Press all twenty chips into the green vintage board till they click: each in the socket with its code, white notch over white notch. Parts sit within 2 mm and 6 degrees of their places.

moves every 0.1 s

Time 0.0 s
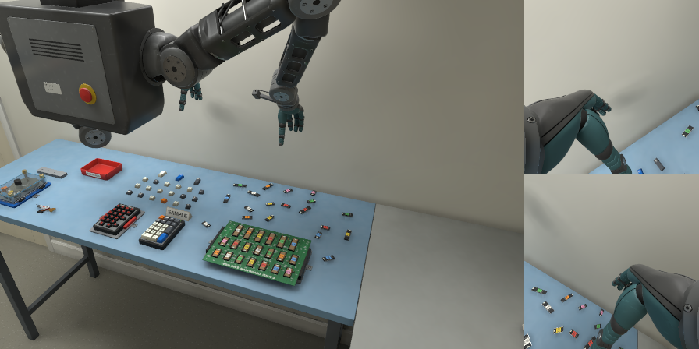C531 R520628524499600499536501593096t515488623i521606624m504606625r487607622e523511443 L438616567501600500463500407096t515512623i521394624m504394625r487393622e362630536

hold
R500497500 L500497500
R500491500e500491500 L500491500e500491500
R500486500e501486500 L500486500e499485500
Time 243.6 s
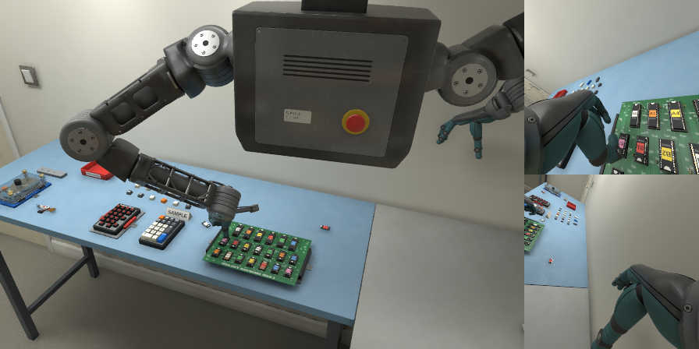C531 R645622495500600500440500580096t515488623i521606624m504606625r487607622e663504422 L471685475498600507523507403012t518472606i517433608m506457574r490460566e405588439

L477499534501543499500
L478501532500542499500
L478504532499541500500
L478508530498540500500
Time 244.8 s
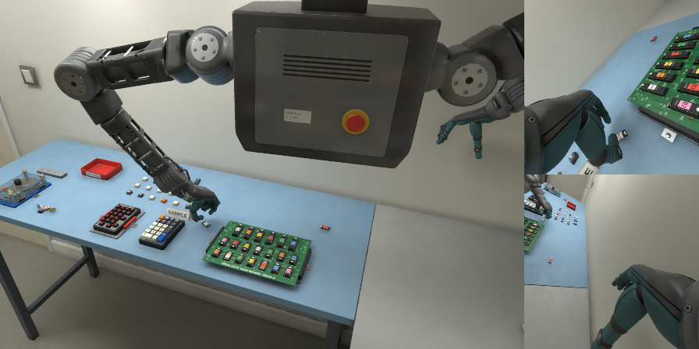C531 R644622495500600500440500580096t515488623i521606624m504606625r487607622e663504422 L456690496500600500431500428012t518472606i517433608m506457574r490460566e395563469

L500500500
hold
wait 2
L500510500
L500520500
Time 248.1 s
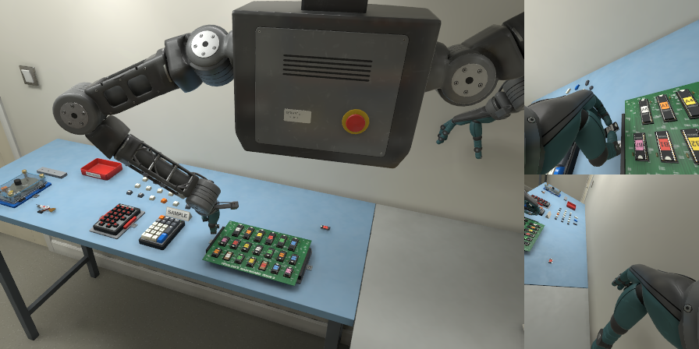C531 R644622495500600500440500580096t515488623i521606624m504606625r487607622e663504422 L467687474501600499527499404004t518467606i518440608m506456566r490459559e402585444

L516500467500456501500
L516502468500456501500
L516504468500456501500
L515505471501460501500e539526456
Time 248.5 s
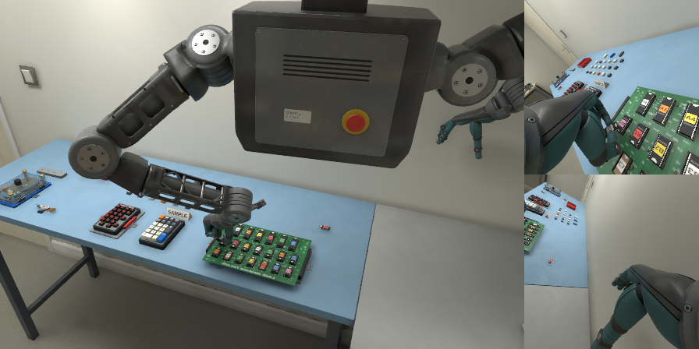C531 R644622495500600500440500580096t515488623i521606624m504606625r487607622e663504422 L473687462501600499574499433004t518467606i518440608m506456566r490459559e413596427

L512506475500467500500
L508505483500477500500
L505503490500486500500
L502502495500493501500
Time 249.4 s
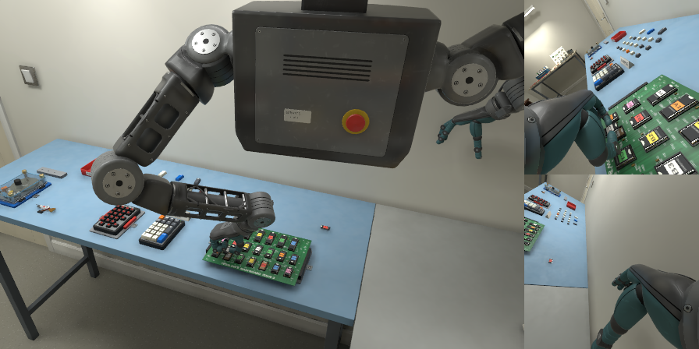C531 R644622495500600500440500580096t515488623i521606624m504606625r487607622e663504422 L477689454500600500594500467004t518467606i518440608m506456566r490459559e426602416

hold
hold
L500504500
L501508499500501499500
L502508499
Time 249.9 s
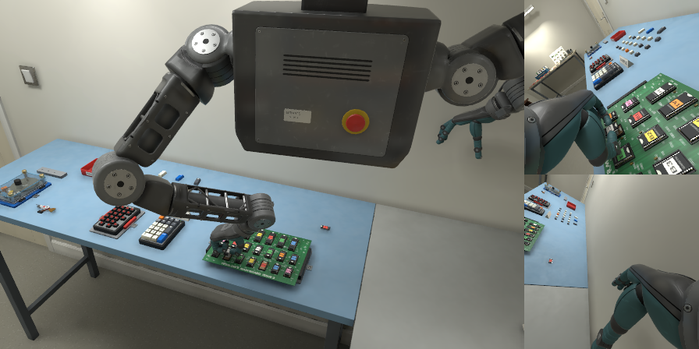C531 R644622495500600500440500580096t515488623i521606624m504606625r487607622e663504422 L477691454501600500594499466004t518467606i518440608m506456566r490459559e426602416

L501506499
L500504500
hold
hold
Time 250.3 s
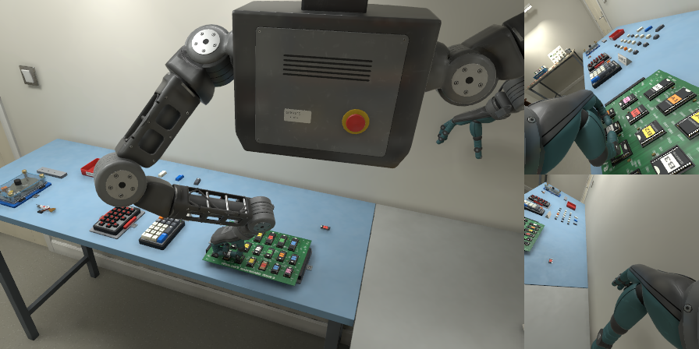C531 R644622495500600500440500580096t515488623i521606624m504606625r487607622e663504422 L478693453501600500594499466004t518467606i518440608m506456566r490459559e427602416

Lt500499500
Li500501500
L500496500t500501500i500499500
L500492500t500504501i500496500
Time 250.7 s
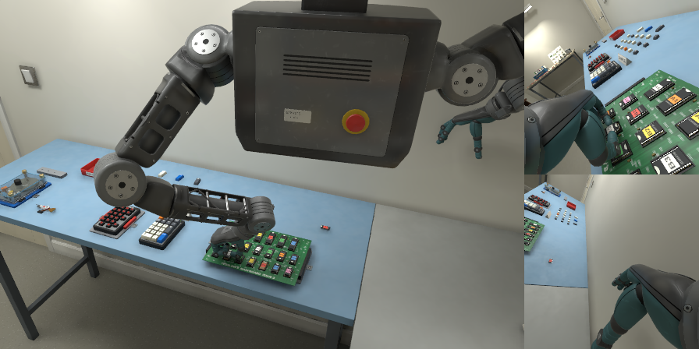C531 R644622495500600500440500580096t515488623i521606624m504606625r487607622e663504422 L478692453501600500594499466005t518468607i518440608m506456566r490459559e426602416

L500493500t500504500
Lt500502500i499497500m500500501r500500501
L500500500m500501504r500501503
Lm500501505r500501505
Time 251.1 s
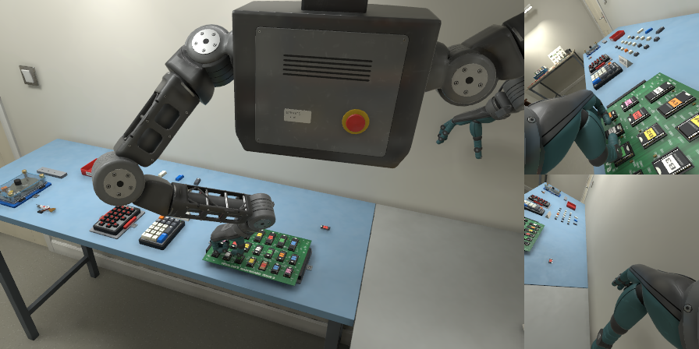C531 R644622495500600500440500580096t515488623i521606624m504606625r487607622e663504422 L478691453501600500594499466010t518471607i518436608m506456568r490459560e426602415

Li500499500m500500505r500501505
Lm500500504
Lr500500502
Lm500500502
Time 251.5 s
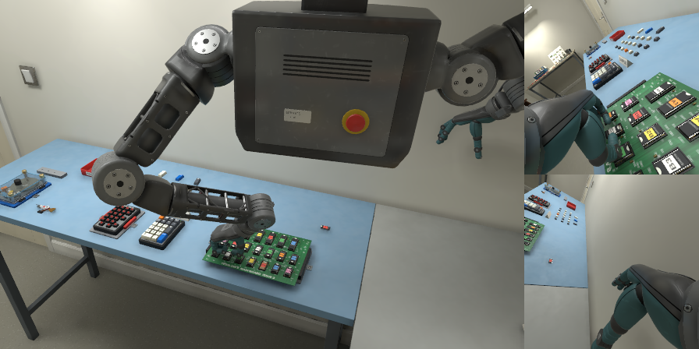C531 R644622495500600500440500580096t515488623i521606624m504606625r487607622e663504422 L478691453501600500594499466010t518471607i518435608m506457574r490460566e426602415

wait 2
L500501500500502500500
L499502500500503501500
L499503500
L500504500500501500500
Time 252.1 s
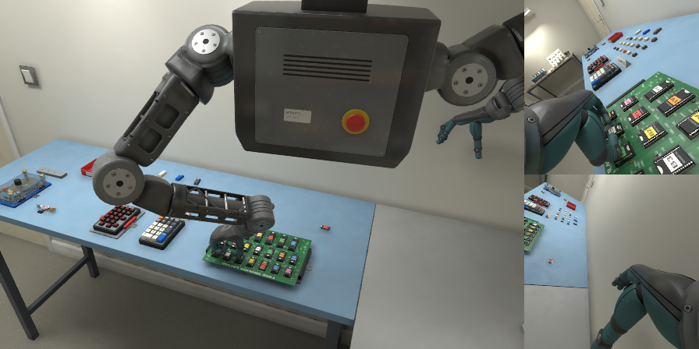C531 R644622495500600500440500580096t515488623i521606624m504606625r487607622e663504422 L477691453500600500593500463010t518471607i518435608m506456574r490460566e426602416

L500504500
L500504500
L500503500
hold
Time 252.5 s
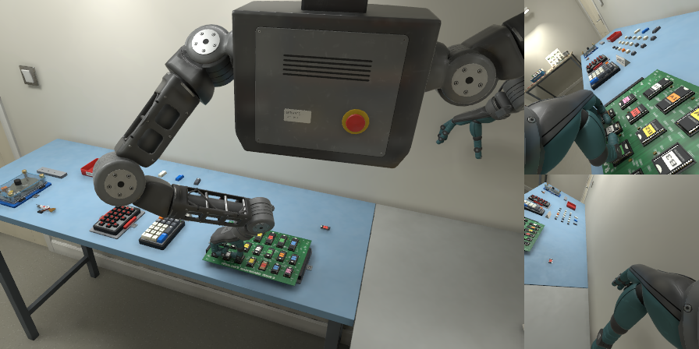C531 R644622495500600500440500580096t515488623i521606624m504606625r487607622e663504422 L477693453500600500593500463010t518471606i518435608m506456574r490460566e426602416

hold
Lt500495500i501505500
hold
Li500505500
Lt500499500i500504500
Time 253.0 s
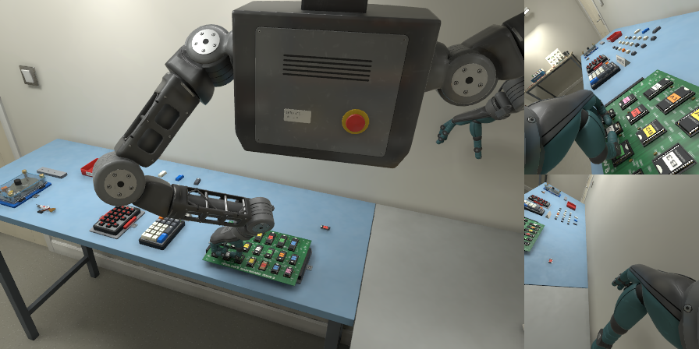C531 R644622495500600500440500580096t515488623i521606624m504606625r487607622e663504422 L477693453500600500593500463004t517467607i518439608m506456574r490460566e426602416

Lt500501499i500502499
Lt501499498i501504498m500500497r500500498
Lt500496497i501506496r500500497
Lt500493497i501507497m500500497
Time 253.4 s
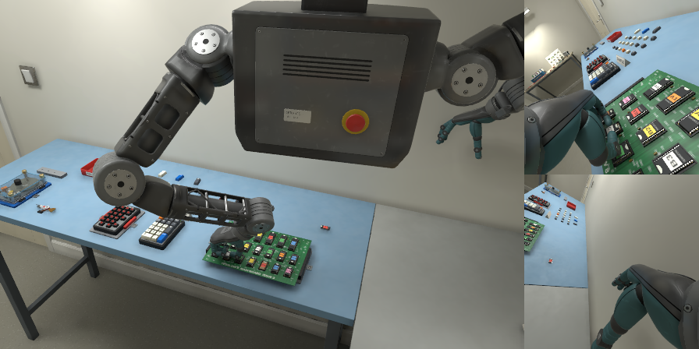C531 R644622495500600500440500580096t515488623i521606624m504606625r487607622e663504422 L477693453500600500593500463004t518467606i518440607m506456572r490460564e426602416

L501500500t500493497m500500497r500500497
L500498500m500500497r500500497
L500495500m500500497e496499503
L500492500m500500497r500499497
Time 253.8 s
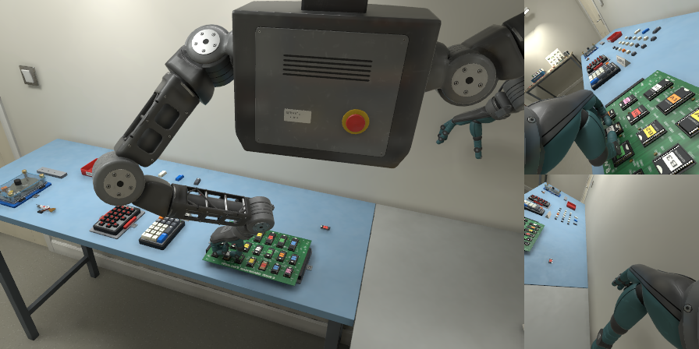C531 R644622495500600500440500580096t515488623i521606624m504606625r487607622e663504422 L477692453500600500593500463004t518467606i518440608m506456568r490460561e425602416

L500493501
Lm500500497r500499497
L500499500
hold
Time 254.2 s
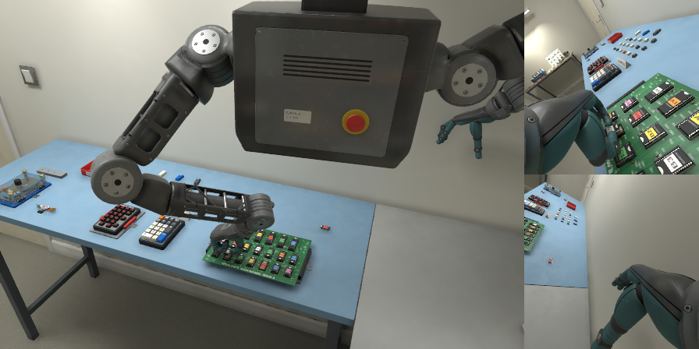C531 R644622495500600500440500580096t515488623i521606624m504606625r487607622e663504422 L477690454500600500593500463004t518467606i518440608m506456565r490458557e425602417

Lm500499498r500499499
hold
hold
L500502500500498500500
L500504500500497500500
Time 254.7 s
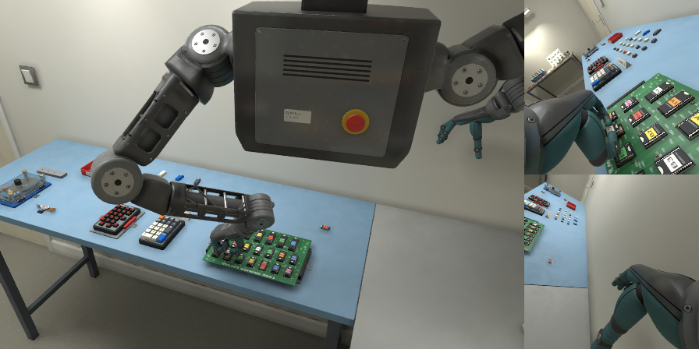C531 R644622495500600500440500580096t515488623i521606624m504606625r487607622e663504422 L477690453500600500593500464004t518467606i518440608m506455563r490457556e425602416

L500506501
L500506501
L500505500
L500503500
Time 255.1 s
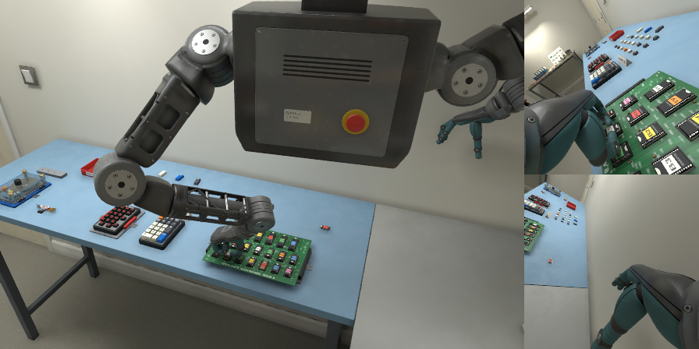C531 R644622495500600500440500580096t515488623i521606624m504606625r487607622e663504422 L477693454500600500594500465004t518467606i518440608m506455563r490457556e426603416

hold
hold
Lt500496498i500504498
Lt500500499i500501500
Lt500502500i500498500
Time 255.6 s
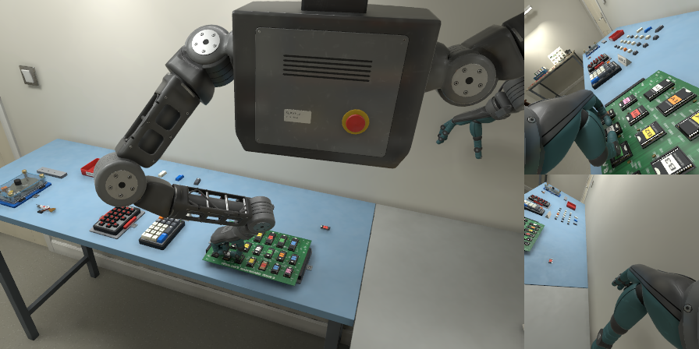C531 R644622495500600500440500580096t515488623i521606624m504606625r487607622e663504422 L477693454500600500594500465004t518467606i518440608m506455563r490457556e426603416

Lt500504500i500496500
hold
hold
Li499498500
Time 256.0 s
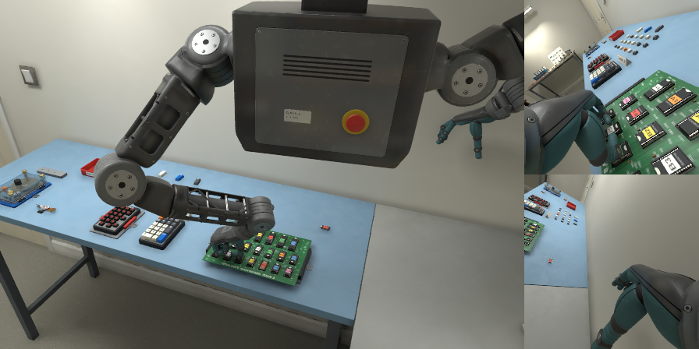C531 R644622495500600500440500580096t515488623i521606624m504606625r487607622e663504422 L477693454500600500594500465010t518471606i518436608m506455563r490457556e426603416

hold
L500498500
L500493500
L500492500m500501504r500501503
Lm500500506r500501505
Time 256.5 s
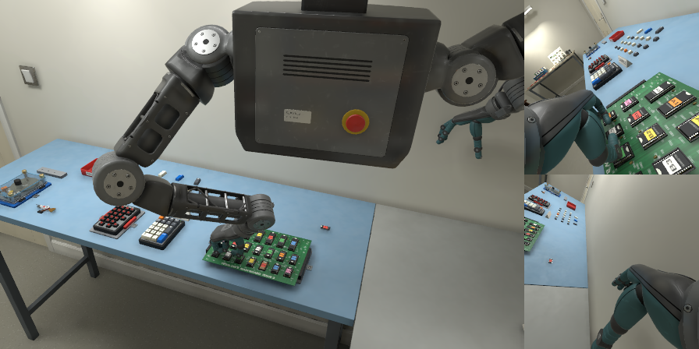C531 R644622495500600500440500580096t515488623i521606624m504606625r487607622e663504422 L477691454500600500594500465011t518471606i518436608m506456564r490458557e426602416

L500499500m500500506r500501505
Lm500500506r500501505
Lm500501505r500501505
Lt500495500i501505500m500501504
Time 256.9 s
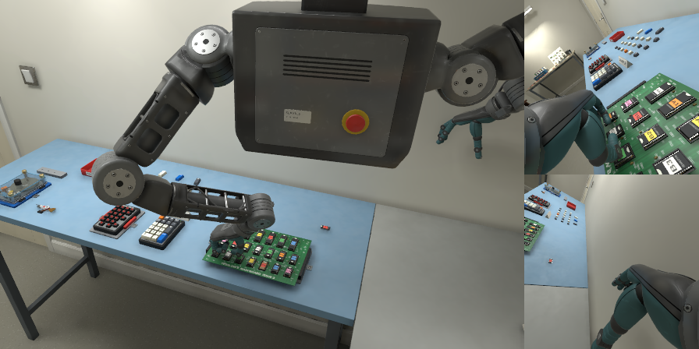C531 R644622495500600500440500580096t515488623i521606624m504606625r487607622e663504422 L477690454500600500594500465010t518471606i518435608m506456572r490459564e426602416

L501500499
Li501505500
L501501500t500498500i500505500
L501502500i500504500
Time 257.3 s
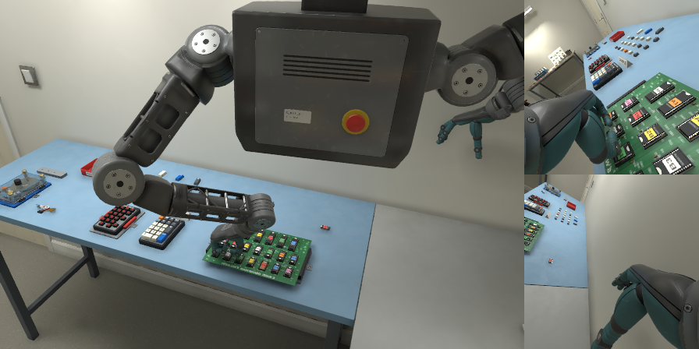C531 R644622495500600500440500580096t515488623i521606624m504606625r487607622e663504422 L478691454500600500594500465002t518466606i518441608m506457574r490460566e426602416

L500502500t500502500i500501500
L500505500t500499498i501503498
L500509500t500497500i500501500
L500510500t500496500
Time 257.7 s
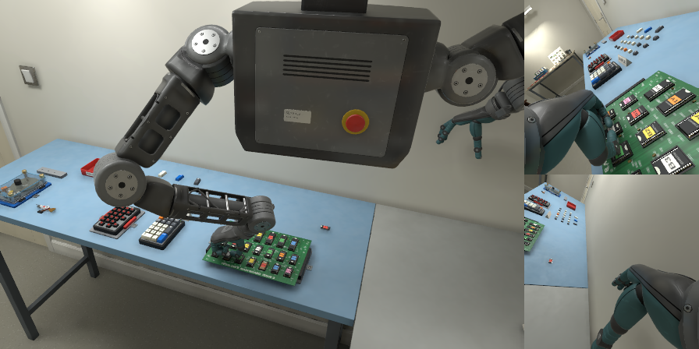C531 R644622495500600500440500580096t515488623i521606624m504606625r487607622e663504422 L478693454500600500594500465000t518466606i519444606m507457574r490460566e427603416

L501510500t500500501i499499502
L501511500t500496498i500502500m500500499r500500499
L501511500t501492496i501506499m500500497r500500497
Lt501490496i501508499
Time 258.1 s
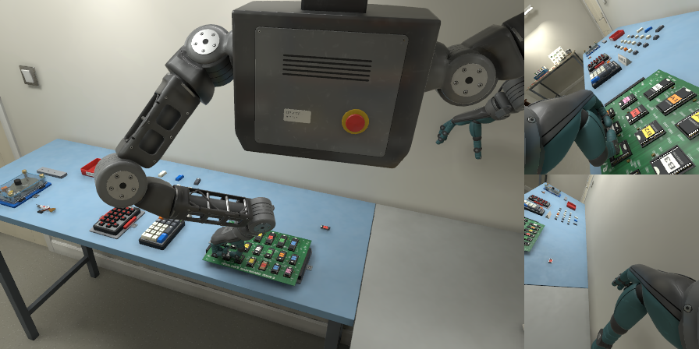C531 R644622495500600500440500580096t515488623i521606624m504606625r487607622e663504422 L478693453500600500594500466000t518465605i519444604m507457573r490460565e427603416

Li501508499m500500497r500500497
Lm500500497r500500497
L500503500t501492497i500505501r500500498
L500492500t500498500i499498503m500500501r500500501e495497502
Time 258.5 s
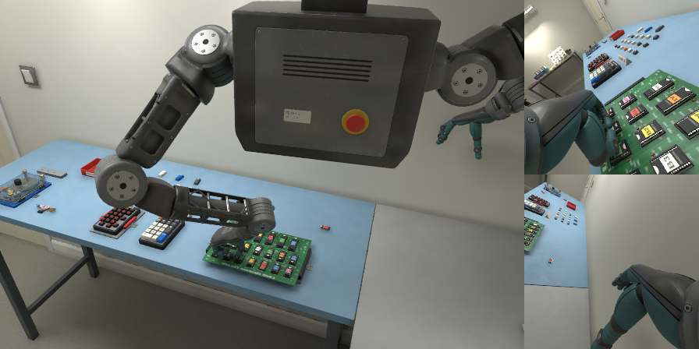C531 R645622495500600500440500580096t515488623i521606624m504606625r487607622e663504422 L478693453501600500594500465000t518463605i520449603m507457569r490460561e427603416

L504483503498503497500t500506502i498488505m500499503r500500504e490494505
L510479508496507492500t500511503i498485503m500499504r500500505e485491509
L523483514493514487500e485495516
L538489522491523483500t500504500m499500502e488504525
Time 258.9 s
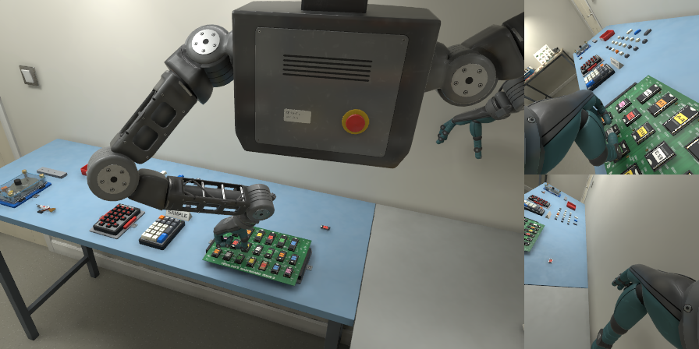C531 R644622495500600500440500580096t515488623i521606624m504606625r487607622e663504422 L483686456511599494589488456011t518471607i518435607m507456572r490460566e422601419

L547494527489528483500m500500502e496513530
L550496528489529486500e506521531
L552497528490529490500m500500501e517527532
L553498528493530494500e526532533
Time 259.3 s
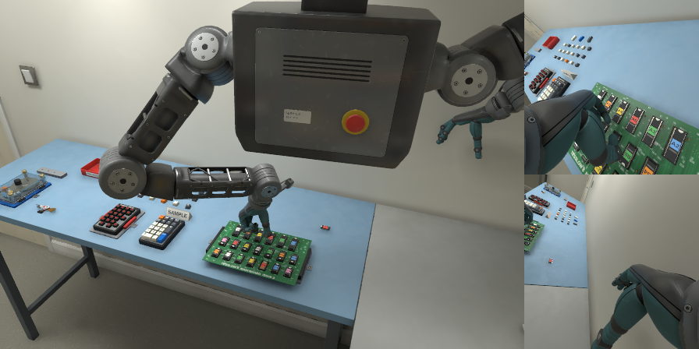C531 R644622495500600500440500580096t515488623i521606624m504606625r487607622e663504422 L504684467523593472559463428012t518472606i518434607m507456574r490460566e424609432

L552499528496530497500e532532533
L552500527499529499500e536530533
L552501526503529501500e539526534
L553502525508529501500e539521533
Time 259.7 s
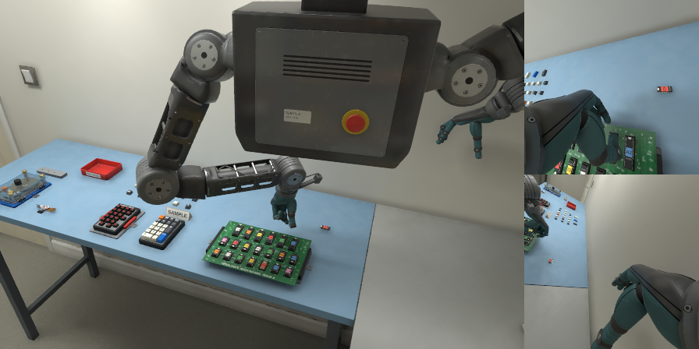C531 R644622495500600500440500580096t515488623i521606624m504606625r487607622e663504422 L526684478510592463523462411012t518472606i518434607m506456574r490460566e439622446

L552504524513529501500e536516532
L551507524517529500500
L547510522518527498500
L538511517517522496500
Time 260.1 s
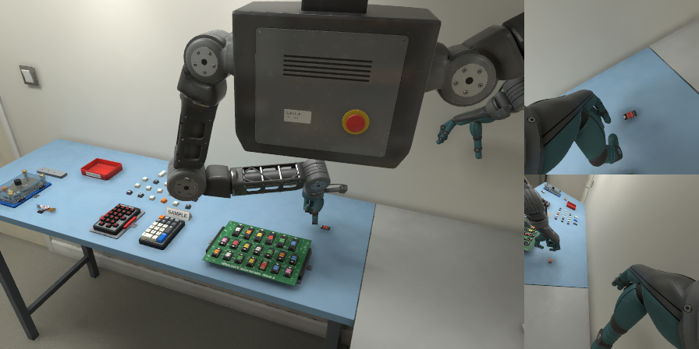C531 R645622495500600500440500580096t515488623i521606624m504606625r487607622e663504422 L547686489497599483484483403012t518472606i518434607m506456574r490460566e453627459

L526510511514515496500
L515508506510509496500
L508505503506505497500
hold
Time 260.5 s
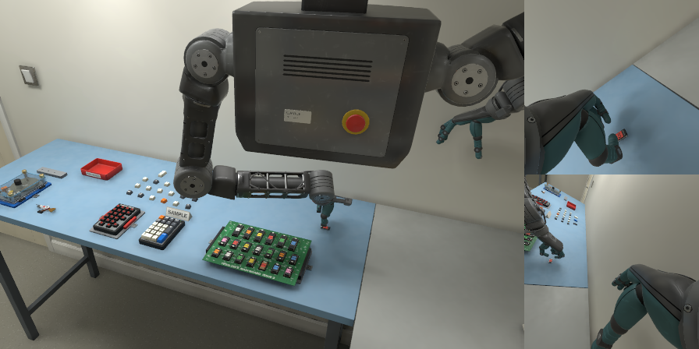C531 R644622495500600500440500580096t515488623i521606624m504606625r487607622e663504422 L555690493500600499467499405012t518472606i518434607m506456574r490460566e456628462

hold
hold
hold
hold
L500511500
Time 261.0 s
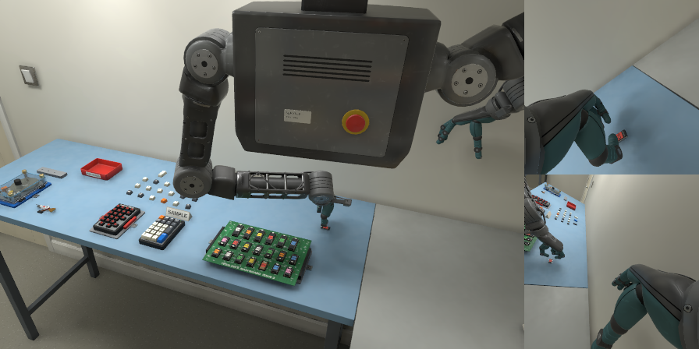C531 R644622495500600500440500580096t515488623i521606624m504606625r487607622e663504422 L555690494501600500467500406012t518472606i518434607m506456574r490460566e456628462

L500520500500501500500
L500521500
L500516500e503500503
L500511500
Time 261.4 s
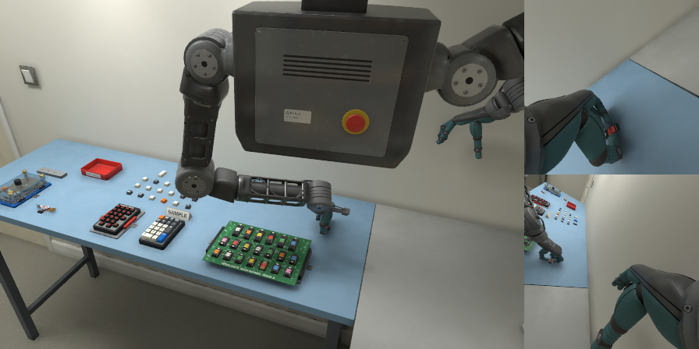C531 R644622495500600500440500580096t515488623i521606624m504606625r487607622e663504422 L555698493501600500466500406012t518472606i518434607m506456574r490460566e457628462

L500506500
L500503500
hold
Li500500501
Lt500501500
Lt500495500i500504501
hold
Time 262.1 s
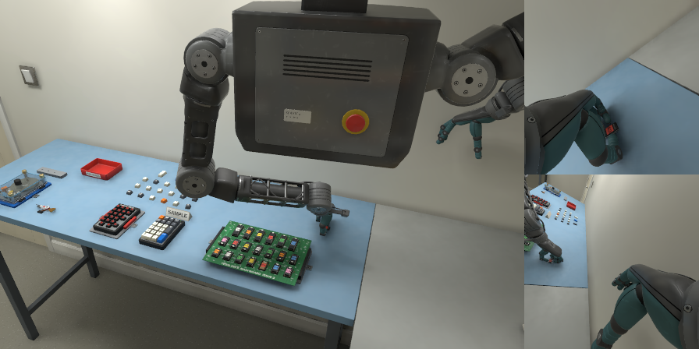C531 R644622495500600500440500580096t515488623i521606624m504606625r487607622e663504422 L555699494501600500466500406011t518472606i518434607m506456574r490460566e457628463

Lt500496500i500505500
Lt500498500i500505500
Li501505500
Lt500498500
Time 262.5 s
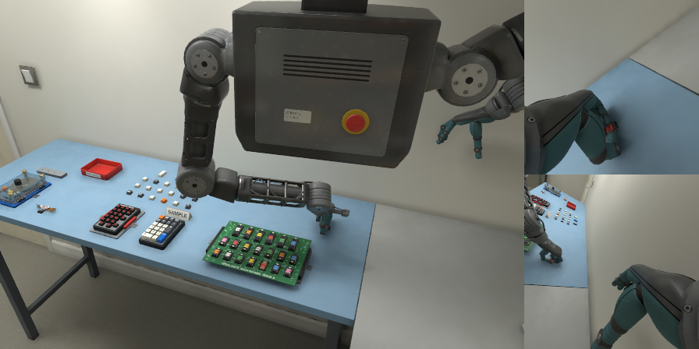C531 R644622495500600500440500580096t515488623i521606624m504606625r487607622e663504422 L555699494501600500466500406005t517468606i518439608m506456574r490460566e457628463

Lt500501499i500501499
Lt500499499i500502499m500500497r500500497
L500500498
L500494499t500497499i500503499m500500497r500500497
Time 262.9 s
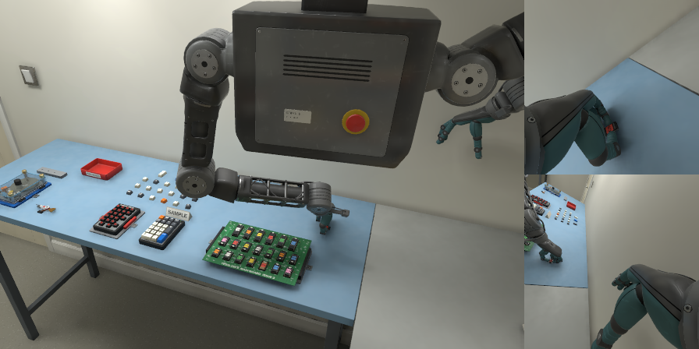C531 R644622495500600500440500580096t515488623i521606624m504606625r487607622e663504422 L555699494501600500466500406005t517468606i518440607m506456572r490460564e457628463

L499486499499501501500m500500497r500500497
L492476495493507503500i501503499m500500497
L484470487486515507500m500500497r500500497
L471471474481526512500m500500497r500499498e471487525
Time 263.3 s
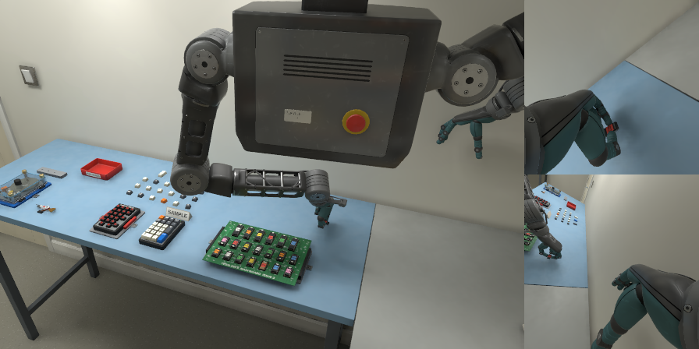C531 R645622495500600500440500580096t515488623i521606624m504606625r487607622e663504422 L552690490495599490457489410004t517467606i518440608m506456569r490459561e452626465

L462477462479536515500e469484529
L456486456483541514500e469482525
L454494454489542511500e470482518
L453499453496542505500e464478511
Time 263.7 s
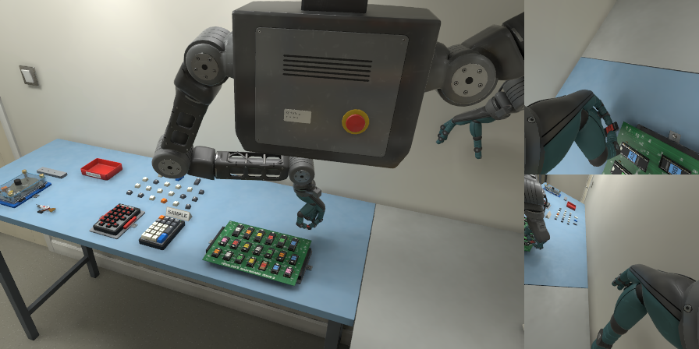C531 R644622495500600500440500580096t515488623i521606624m504606625r487607622e663504422 L534683473467592479422461451004t517467606i519440608m506456567r490459559e439619475

L453502453500542498500
L451506453501541489500
L452509455500540482500
L457510461498534478500
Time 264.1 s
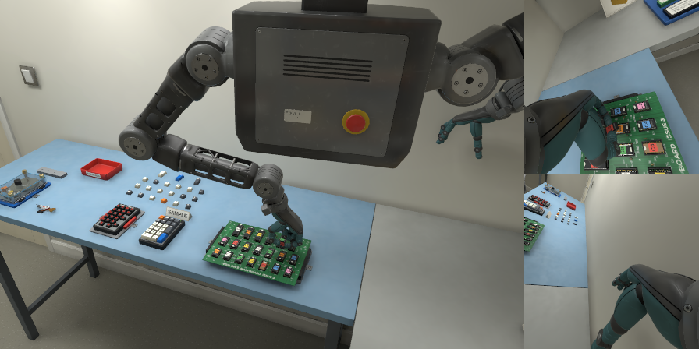C531 R644622495500600500440500580096t515488623i521606624m504606625r487607622e663504422 L514686454474597500404474504004t517467606i519440608m506456567r490459559e419605476

L467511470496527479500
L478509482496518483500
L488506491497510489500
L495503496498504495500
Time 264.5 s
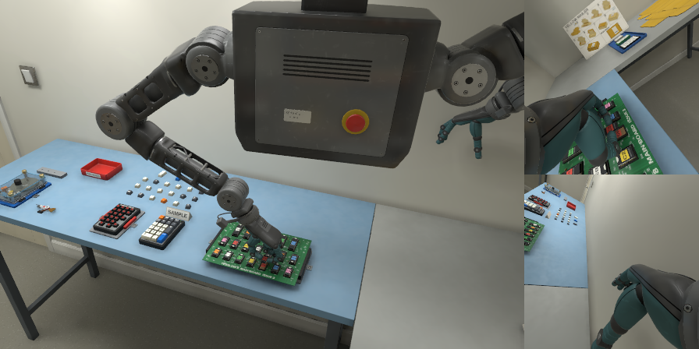C531 R644622495500600500440500580096t515488623i521606624m504606625r487607622e663504422 L505689445499600501406499533004t517467606i519440608m506456567r490459559e410593477

hold
hold
L500500500
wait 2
L499504500t501498499i500504498
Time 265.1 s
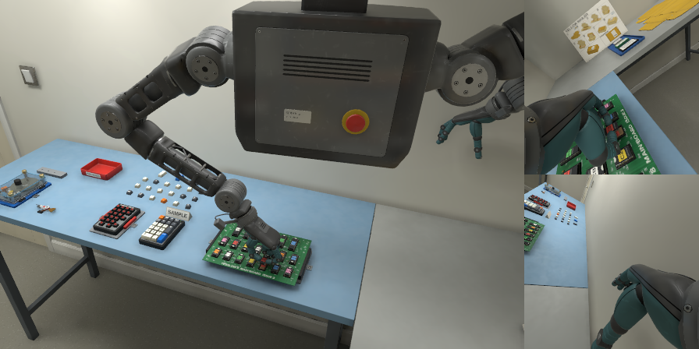C531 R644622495500600500440500580096t515488623i521606624m504606625r487607622e663504422 L504690444500600500406500534004t518467606i519440608m506456567r490459559e410593478

L499508501500499499500
L499508501
L499505500
L500503500
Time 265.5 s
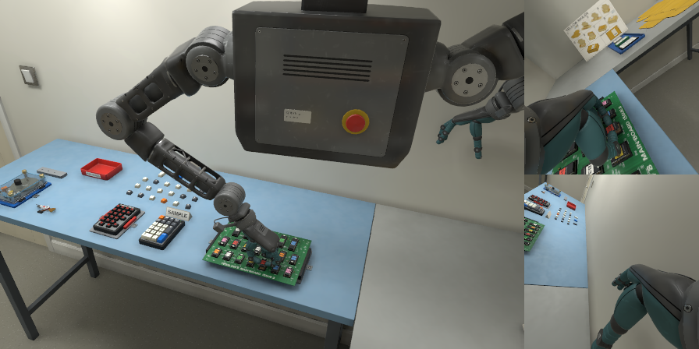C531 R644622495500600500440500580096t515488623i521606624m504606625r487607622e663504422 L504692445501600500406501533004t518467606i518440608m506456567r490459559e410593477

L500503500
hold
hold
Lt500499499i500502499
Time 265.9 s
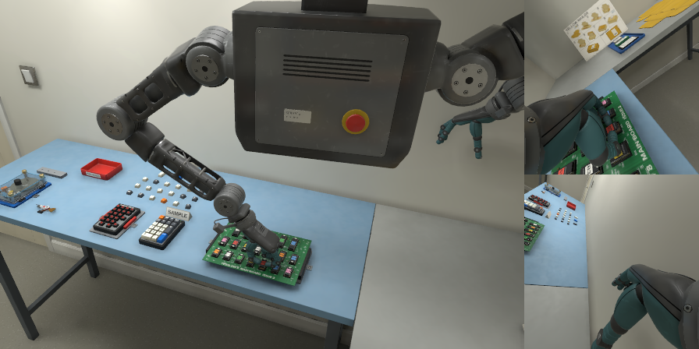C531 R644622495500600500440500580096t515488623i521606624m504606625r487607622e663504422 L504693445501600500406501533004t518467606i518440608m506456567r490459559e410594477

Lt500499500i500501500
Lt500501500i500499500
Lt500504500i500497500
Lt500504500i500496500
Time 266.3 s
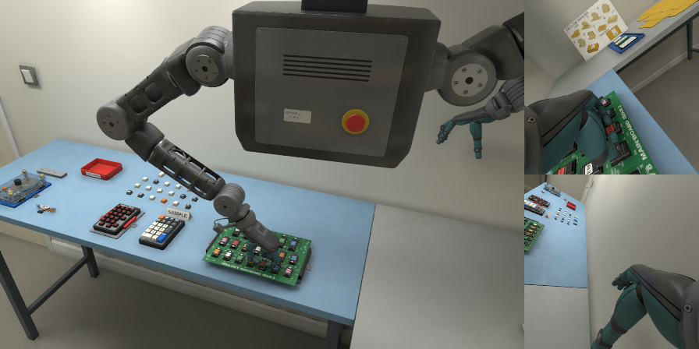C531 R644622495500600500440500580096t515488623i521606624m504606625r487607622e663504422 L504693445501600500406501533007t518470606i518439607m506456567r490459559e410594477

hold
L501499499t500501500
L500496500i499499500
L500492500m500500501r500500501
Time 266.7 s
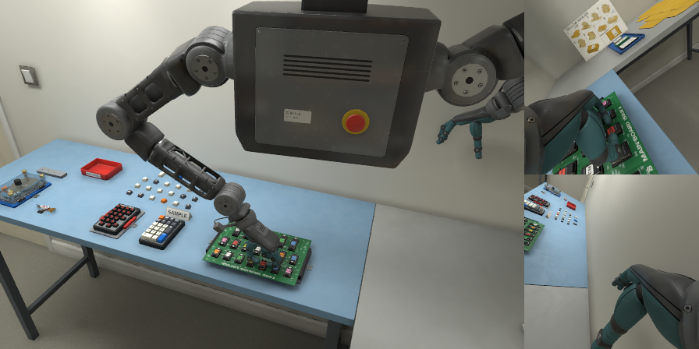C531 R644622495500600500440500580096t515488623i521606624m504606625r487607622e663504422 L504692445501600500406501533010t518471606i518436608m506456567r490459559e410593477

L500493500m500500504r500501504
Lt499500500m500500506r500501505
L500500500m500500505r500501505
Lm500500504
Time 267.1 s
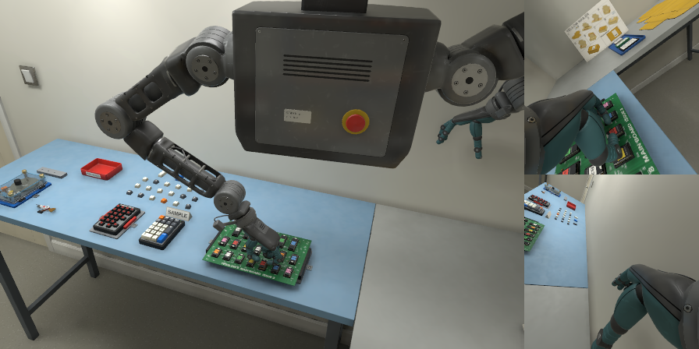C531 R644622495500600500440500580096t515488623i521606624m504606625r487607622e663504422 L504690445501600500406501533010t518471606i518436608m506456573r490460565e410592477

Lt500495500i501505500r500500502
hold
Li501505500
L499501500i500505500
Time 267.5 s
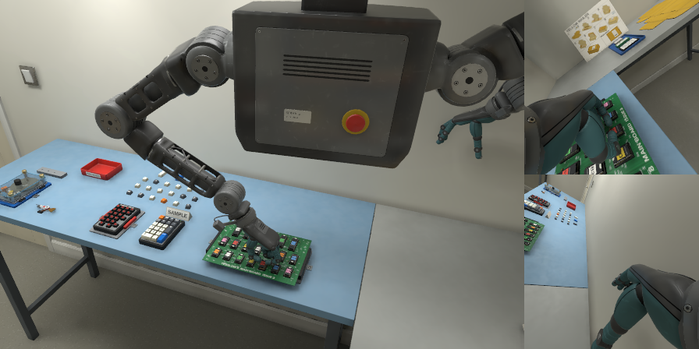C531 R644622495500600500440500580096t515488623i521606624m504606625r487607622e663504422 L504690445501600500406501533003t518466606i519441608m506456574r490460566e409592477

Lt500499500i500504500
L499502500t500498500
L500503500t500497500
L501507500t500497500
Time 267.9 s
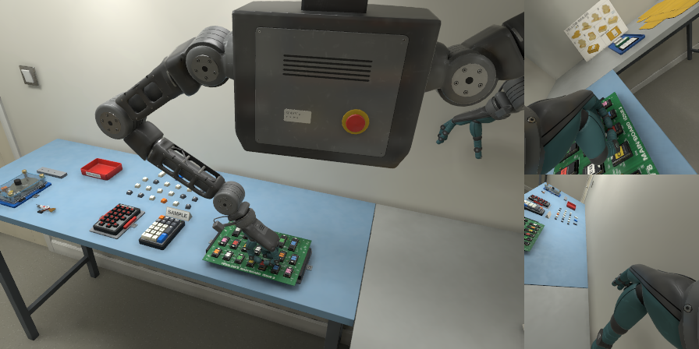C531 R644622495500600500440500580096t515488623i521606624m504606625r487607622e663504422 L504691445501600500406501533000t518464606i519444607m506456574r490460566e410593477

L500510500t500500499i500502500
L499513500500500501500t500497499i501504499m500500498r500500498
L499515500t501493497i502508497m500500497r500500497
Lt501491497i501508497m500500497
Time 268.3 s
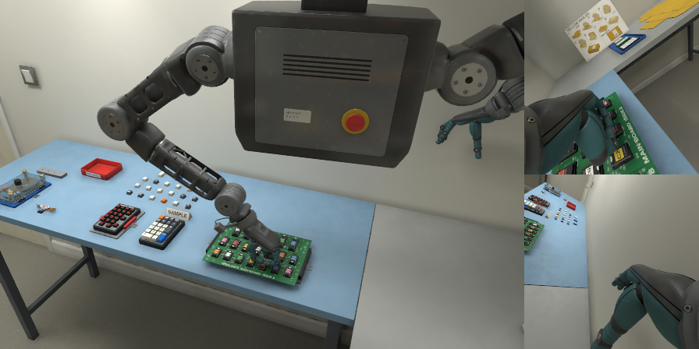C531 R644622495500600500440500580096t515488623i521606624m504606625r487607622e663504422 L505692444501600499406502533000t518461601i521448603m506456572r490460564e411594477

Lt501494499i500506499m500500497r500500497
Lt501495500m500500497r500500497
Lm500500497
Lm500500497r500500497
L496513502m500500497
